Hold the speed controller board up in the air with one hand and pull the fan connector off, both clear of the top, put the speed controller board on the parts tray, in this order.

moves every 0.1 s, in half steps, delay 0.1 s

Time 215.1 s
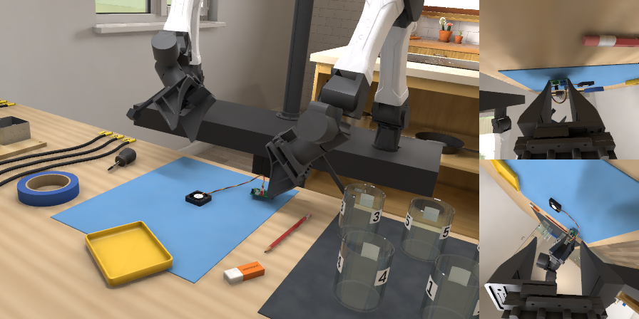C522 R478574481549542424550558564075 L521596455428565525462494408029

L397456511440510544500
R502508502498494502483 L392480512431514549500
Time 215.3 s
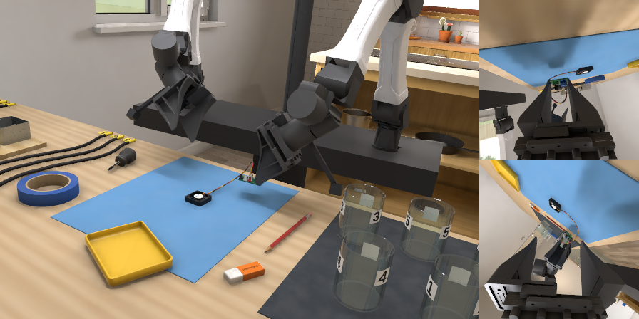C522 R478574481549542424550558564075 L514591457424561522459482411029

R509492483485484505500 L391480508425514556500
R516476464472472509470 L391462495423512560500
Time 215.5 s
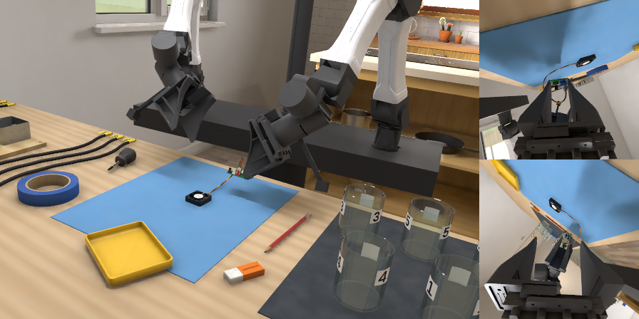C522 R478574481549542424550558564060 L509593461420558519457468416029

R527474448461462514500 L401456483429510557500
R534470435455456515483 L422458480441506549500
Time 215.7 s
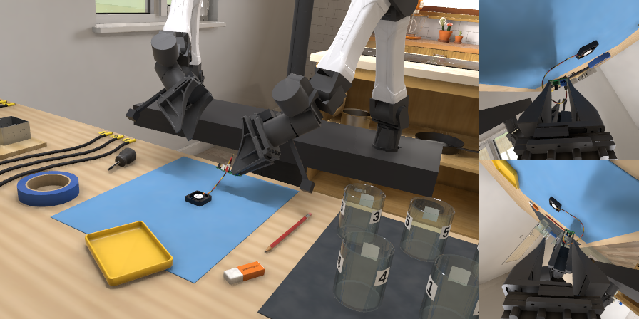C522 R479575480552541425545561565040 L502592463415550515458451424029

R535470427455462516500 L444462482453502539500
R533472429461474514500 L460470485465500528500
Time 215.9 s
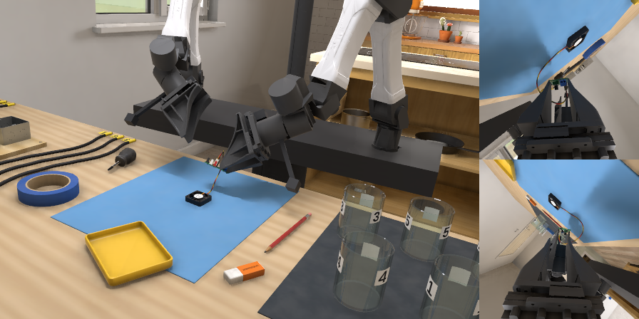C522 R481576477558538428538566565024 L497590462410543511462438431029

R528478442472486507500 L476480488474500520500
R524482455484492501500
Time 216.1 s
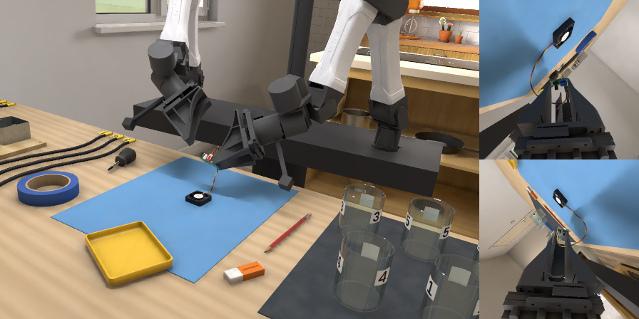C522 R483576473560535428533571562024 L494587462408537509466431436029

R520484467
R513484474
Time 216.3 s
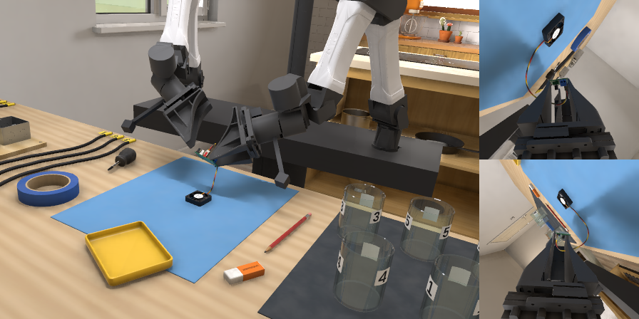C522 R485576471562534429531573561024 L493585461406535508468428438029

hold
hold
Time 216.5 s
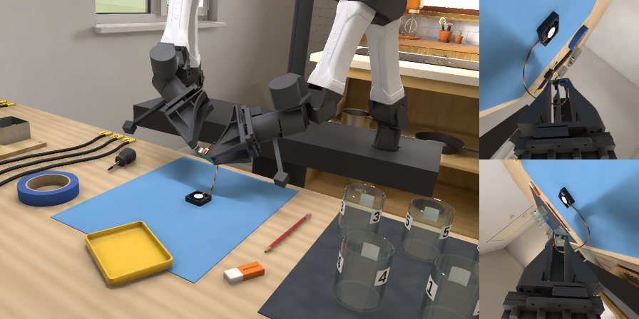C522 R485575470562533429531573561024 L492585461406534508469427439029

R520484481493500495500
R532480477493500491500
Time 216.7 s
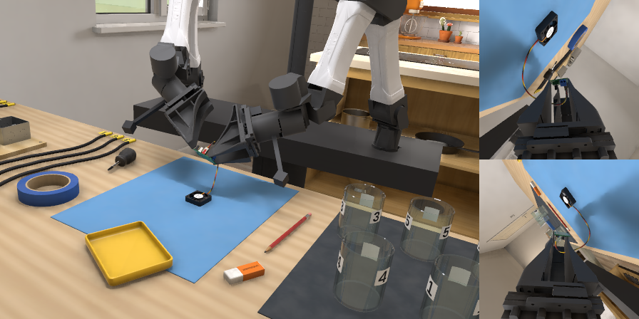C522 R485575470562532428531573560024 L492584461406533508469427439029

R545478473492500488500
R548480468492502486500
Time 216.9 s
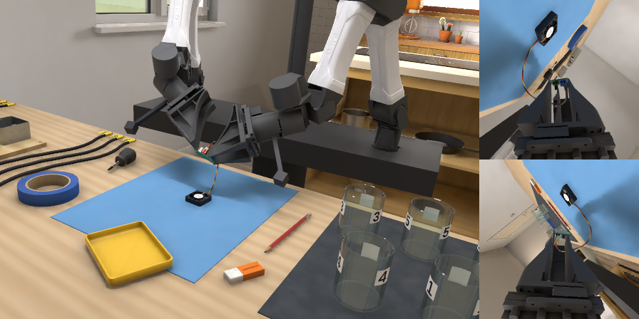C522 R489575470564531429532573561024 L492584461406533508469427439029

R541480462
R533482459492506490500
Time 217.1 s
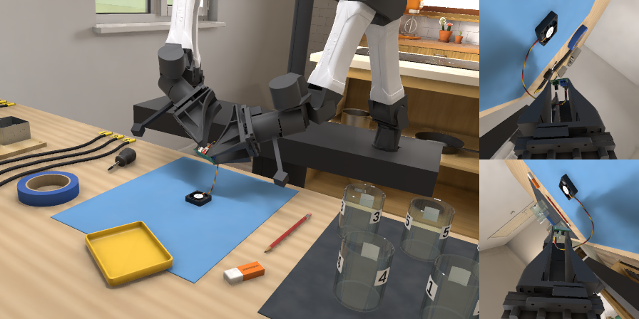C522 R492575469565529430533572561024 L492584461406533508469427439029

R525482460
R519484461
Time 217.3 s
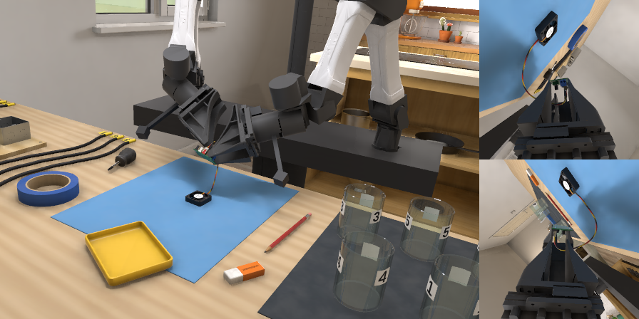C522 R495574468565528430535572560024 L492584461406533508469427439029

R515488462
R512490466
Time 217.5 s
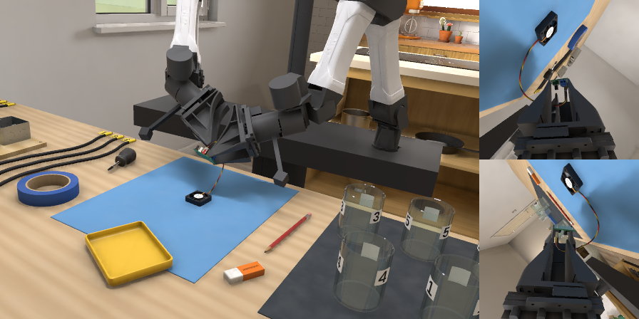C522 R496574466565527429535572560024 L492584461406533507469427439029

R507490471494506499500 L504516501
hold
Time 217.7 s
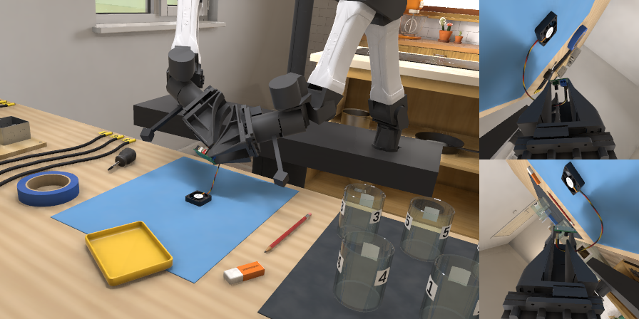C522 R497574465565527429536572560024 L492584461406533507469427439029

hold
R502486478
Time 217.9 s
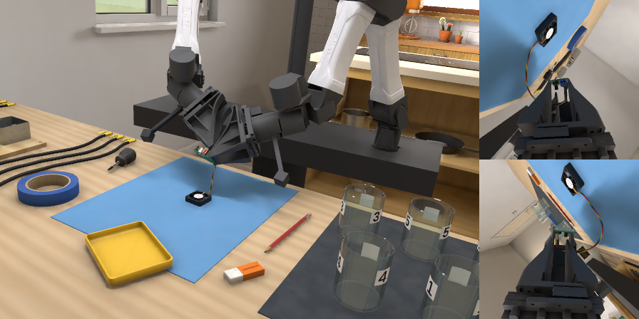C522 R497574465565527429536572560024 L492585460406534507469427439029

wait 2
R500498486498498500500
R499508492502494502500
R497510491
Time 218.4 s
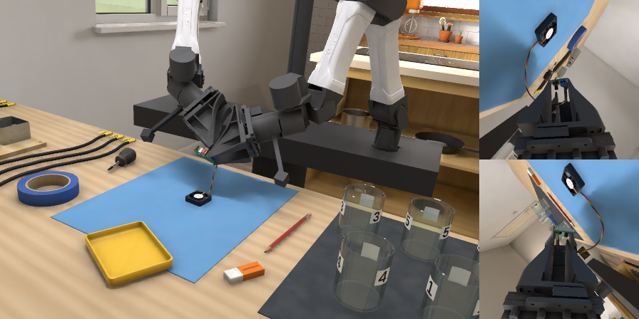C522 R497574465565527429536572560024 L492585460406533507470427439029

R495512491
hold
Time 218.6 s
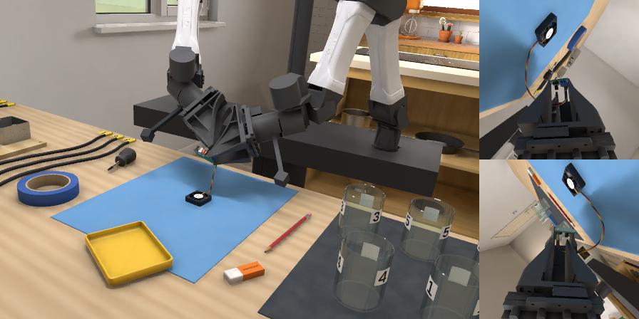C522 R496574465565527429535572560024 L492585460406533507470427439029

hold
hold
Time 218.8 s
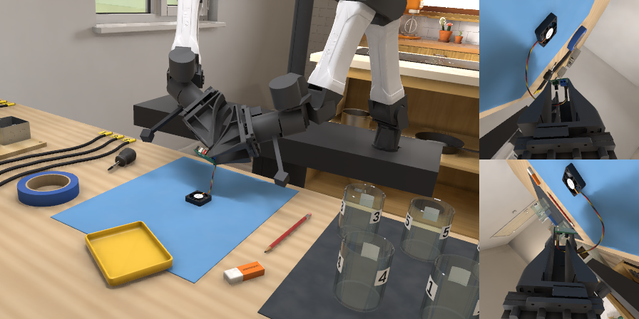C522 R496575465565527429535572560024 L492585460406533507470427439029

hold
R499510494
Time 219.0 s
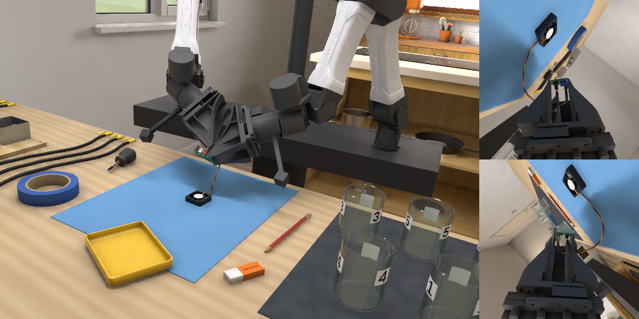C522 R496575465565527429535572560024 L492585460406533507470427439029

hold
R497510491
R497508491504496501476
hold
